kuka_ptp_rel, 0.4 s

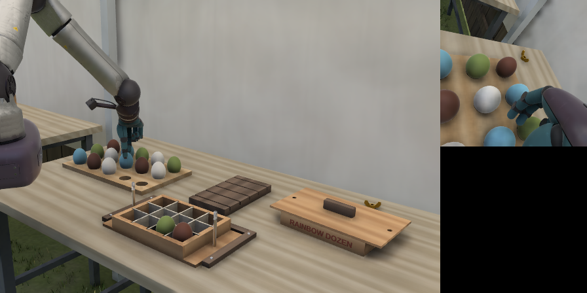R joints -71 58 -42 103 109 48 -117, 407 384 67, 0 -1 -100, 24 97 -1, 50, tips 15 14 125, 24 80 125, 6 80 125, -10 41 66, -21 39 60. Torso joints 735. Base. Camera 153 -1003 515, 37 88 -29, 93 -37 3

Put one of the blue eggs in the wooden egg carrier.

PTP_REL {A1 0.51, A2 1.08, A3 0.83, A4 -0.04, A5 2.04, A6 0.06, A7 -1.99}
GRIP(37.8)
SET_thumb({thumb_x 0.0, thumb_y 5.0, thumb_z 0.1})
SET_index({index_x 0.0, index_y -8.7, index_z 0.0})
SET_middle({middle_x 0.0, middle_y -8.7, middle_z 0.0})
